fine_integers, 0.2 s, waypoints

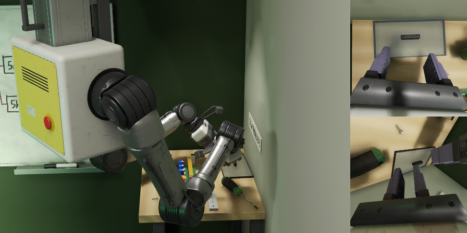R 553 -8 93, 38 53 -76, 3 81 58, 21. L 622 115 81, 54 -43 -73, -69 -71 -9, 66. Base. Camera -624 -1296 884, 56 75 -34, 80 -61 -2
55317,-807,9340,2008,26431,8425,2072,62154,11529,8096,25296,-10804,10531,6623,0,0,0

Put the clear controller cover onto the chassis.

55342,-758,9342,2023,26423,8432,2072,63770,9633,7321,25918,-8241,10783,6623,-14,-3,1
